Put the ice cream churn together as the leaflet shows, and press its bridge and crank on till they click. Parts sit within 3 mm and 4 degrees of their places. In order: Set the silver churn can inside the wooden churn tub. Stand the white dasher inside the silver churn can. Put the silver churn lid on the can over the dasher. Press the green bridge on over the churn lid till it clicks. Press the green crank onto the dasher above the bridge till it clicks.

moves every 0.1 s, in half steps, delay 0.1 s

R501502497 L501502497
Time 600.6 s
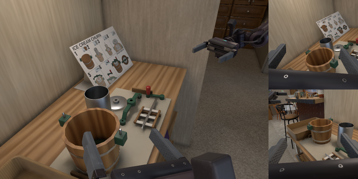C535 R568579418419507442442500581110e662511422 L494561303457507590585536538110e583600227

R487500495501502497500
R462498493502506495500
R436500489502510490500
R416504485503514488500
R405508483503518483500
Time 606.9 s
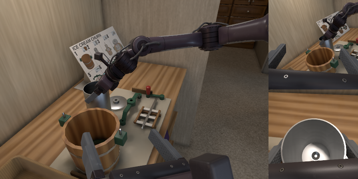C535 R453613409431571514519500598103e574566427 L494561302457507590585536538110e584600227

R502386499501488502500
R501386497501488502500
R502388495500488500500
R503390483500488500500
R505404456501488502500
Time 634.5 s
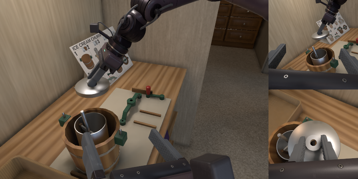C535 R461583377435574486479500598031e570520429 L494561302457507590585536538110e584600227

R487488407500508500500
R489502417501506502500
R494518443499504503500
R497524469498504501500
R500518489
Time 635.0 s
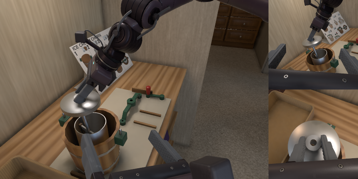C535 R457583356434574490485500599031e557518416 L494562302457507590585536538110e584600227

R504506498
hold
hold
R505520502
R506538504502500499500
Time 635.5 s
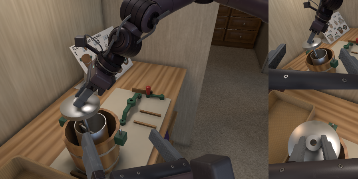C535 R457584355434574490486500599031e555519414 L494561302457507590585536538110e584600227

R507544506
R508540507
R513544514
R514544518
R516544517e508514512
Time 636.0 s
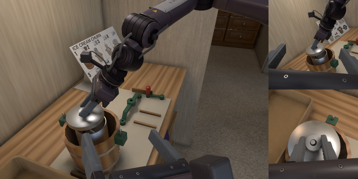C535 R459597357434575491486499599031e555524416 L494561302457507590585536538110e584600227

R512540512e502512505
R507536506e498514501
R503530503e497512499
R503518501
hold
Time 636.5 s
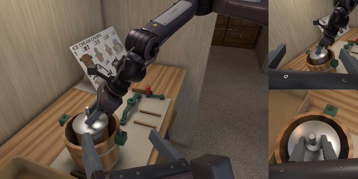C535 R460606360434575491486499599031e556528417 L494561302457507590585536538110e584600227

hold
hold
hold
R503502501500500500525
hold
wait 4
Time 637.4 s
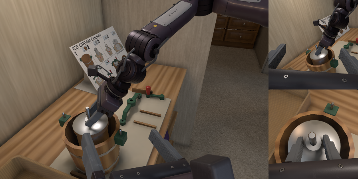C535 R461607359434575491486499599046e556529417 L494561302457507590585536538110e584600227

hold
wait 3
R512476503
R522448505
R534426511501508502500
R543420518501518502512
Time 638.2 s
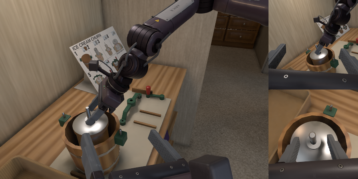C535 R463601360434574491485499599056e558526419 L494562302457507590585536538110e584600227

R549436535501528502500
R551462554500534500500e524470514
R550490567500538500500e522480514
R545514572501538502500
R540530570501538502500
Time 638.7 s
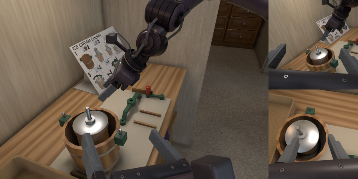C535 R475587371433573508512499599065e564518424 L494561302457507590585536538110e584600227

R536538565501538502500
R534542561501538502500
R531544559502538499500
R530546557502538499500e483506486
R529546555501538502500e479490477
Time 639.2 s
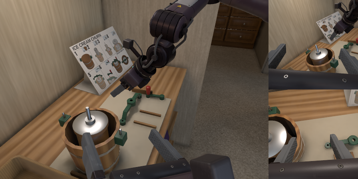C535 R484597388439573532546499589068e564522425 L494561302457507590585536538110e584600227

R526548554501536502500e476482471
R525550555501536502500e474494470
R525554555501538502500e474500470
R526556552501538502500e475510474
R524558553501538502500e478526481
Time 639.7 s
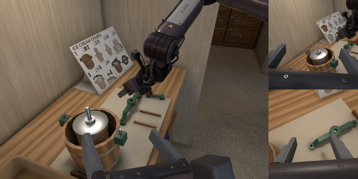C535 R491610404453571552574499567068e558520418 L494561302457507590585536538110e584600227

R523564551500536500500
R520566550500534500500
R516564545501532502500
R509554535501524502500
R506540524501516502500
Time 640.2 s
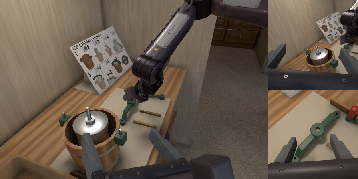C535 R496627417472571565592500539068e553532414 L494561302457507590585536538110e584600227

R503522512500508500500
R503508503500502500500
hold
hold
R496516515
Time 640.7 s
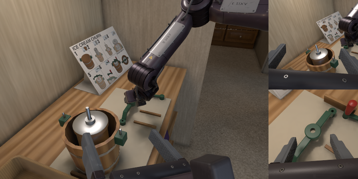C535 R496633420477570567595500532068e552536412 L494561302457507590585536538110e584600227

R491532528
R489538534
R489536534
R493532529
R497524523e508520507
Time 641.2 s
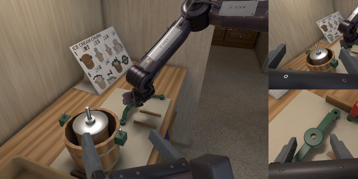C535 R494640427477570567595500532068e552540413 L494561302457507590585536538110e584600227

R499514513e509516509
Re504506505
hold
R502502499500500500460
R502500499500500500460
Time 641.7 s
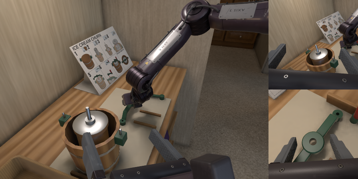C535 R493643430477570567595500532068e553544414 L494561302457507590585536538110e584600227

R502502499500500500460
hold
hold
R503500501500500500460
R503500501500500500460
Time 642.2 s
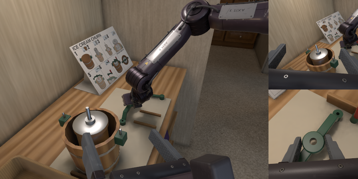C535 R493643430477570567595500532048e553544414 L494561302457507590585536538110e584600227

R503500501500500500490
R503500501500500500490
R503500501500500500490
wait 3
R502500499
hold
hold
R502474499500498500500
R501446497500494500500
R497422493500484500500
